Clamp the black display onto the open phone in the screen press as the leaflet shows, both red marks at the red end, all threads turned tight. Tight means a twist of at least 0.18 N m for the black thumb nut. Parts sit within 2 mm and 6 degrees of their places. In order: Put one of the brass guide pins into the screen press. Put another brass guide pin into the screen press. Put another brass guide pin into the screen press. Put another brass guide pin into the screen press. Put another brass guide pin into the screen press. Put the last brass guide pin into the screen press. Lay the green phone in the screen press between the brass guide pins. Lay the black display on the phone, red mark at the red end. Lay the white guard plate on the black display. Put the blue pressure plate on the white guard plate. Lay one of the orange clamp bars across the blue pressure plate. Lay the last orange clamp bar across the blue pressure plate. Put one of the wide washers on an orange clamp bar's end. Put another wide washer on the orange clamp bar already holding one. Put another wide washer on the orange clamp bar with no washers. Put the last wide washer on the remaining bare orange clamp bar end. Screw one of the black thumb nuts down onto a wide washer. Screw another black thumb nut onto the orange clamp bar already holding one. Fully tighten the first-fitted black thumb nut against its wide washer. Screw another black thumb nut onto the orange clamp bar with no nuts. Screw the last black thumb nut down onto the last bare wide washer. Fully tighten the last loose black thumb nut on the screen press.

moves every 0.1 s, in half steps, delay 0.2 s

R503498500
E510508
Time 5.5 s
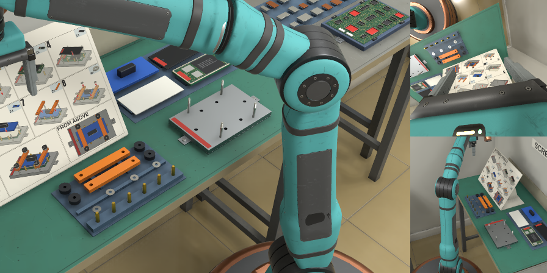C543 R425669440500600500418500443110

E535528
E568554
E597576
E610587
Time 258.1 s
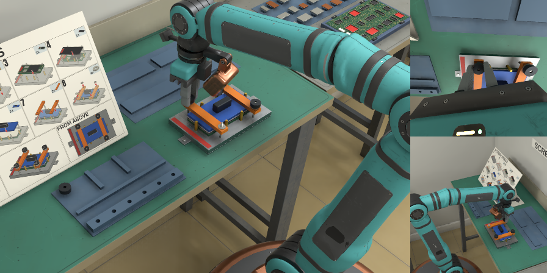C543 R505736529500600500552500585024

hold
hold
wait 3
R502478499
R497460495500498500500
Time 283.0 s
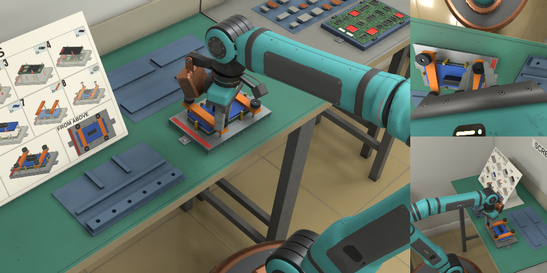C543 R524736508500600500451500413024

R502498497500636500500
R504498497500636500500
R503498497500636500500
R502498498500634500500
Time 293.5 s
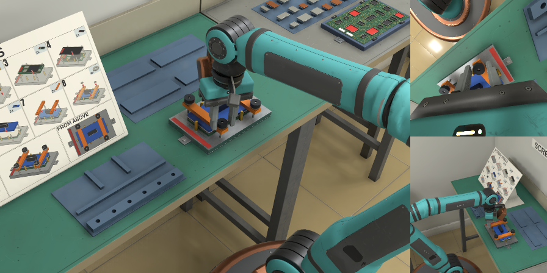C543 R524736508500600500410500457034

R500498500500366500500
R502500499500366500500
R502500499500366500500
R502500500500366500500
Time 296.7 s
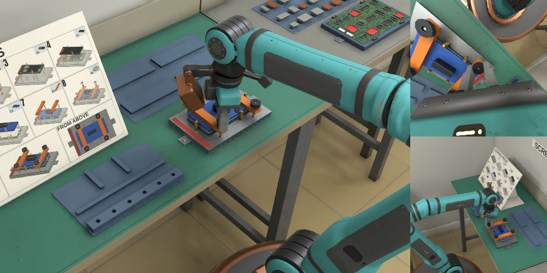C543 R524736508500600500502500400023

R504498499500640500500
R504498498500640500500
R503498497500638500500
R503498497500638500500
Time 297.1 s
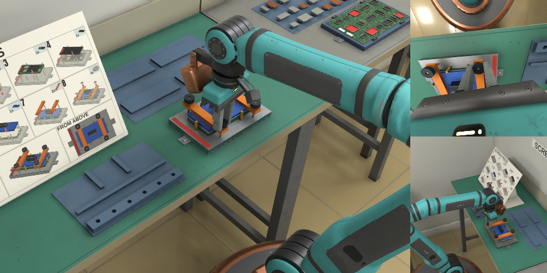C543 R524736508500600500429500429023

R504498497500640500500
R503498497499640502500
R502498498500640502500
R502498498500640500500
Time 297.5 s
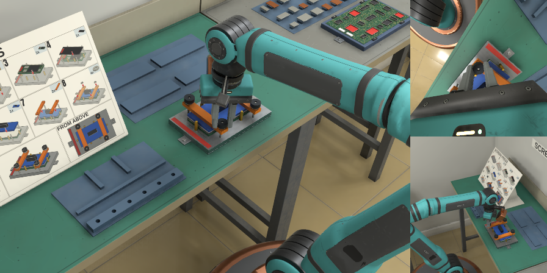C543 R524736508500600500400500502023

R501498497500640500500
R501498497500640500500
R501498499500638500500
R501498498500632500500
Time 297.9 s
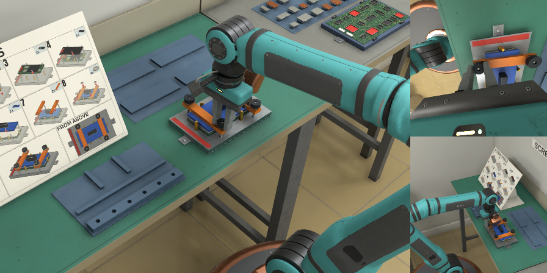C543 R524736508500600500433500574023

R501498498500622500500
R500498498500594500500
R500498498500558500500
hold
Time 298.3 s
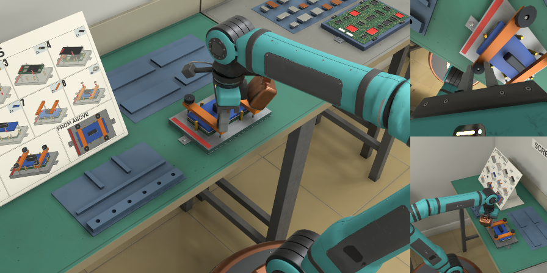C543 R524736508500600500500500600025

hold
hold
hold
R502498498500502500510
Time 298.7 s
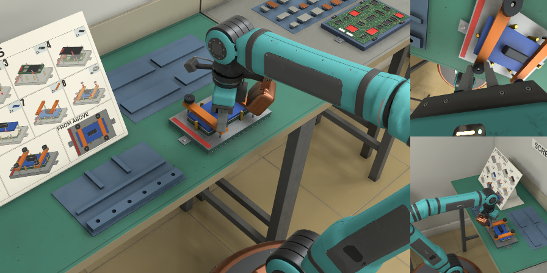C543 R524736508500600500517500599025

R502498498500502500509
hold
R500500500
hold
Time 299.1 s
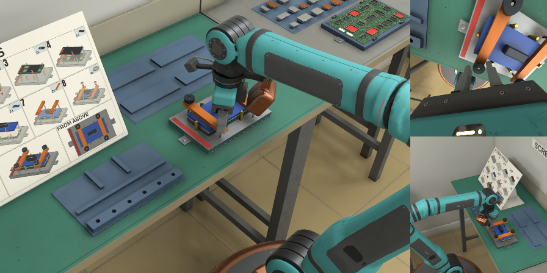C543 R525736508500600500517500598034

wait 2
R500480500
R500462500500494500500
R497452505500466500500
R491456508500430500500
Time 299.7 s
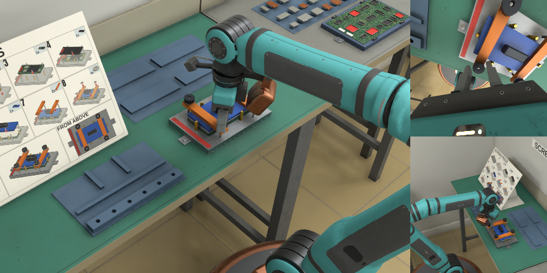C543 R524735508500600500517500598034

R488468514500398500500
R484478516500382500500
R483486518500374500500
R483490518500370500500
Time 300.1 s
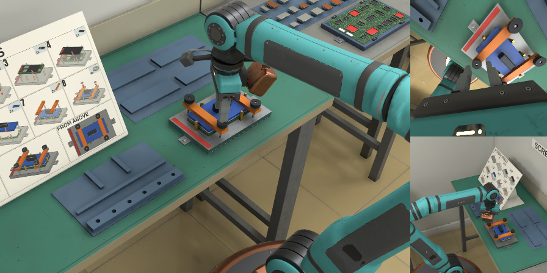C543 R523728510500600500476500597034

R484492516500368500500
R484492515500368500500
R482494516500370500500
R484494517500370500500
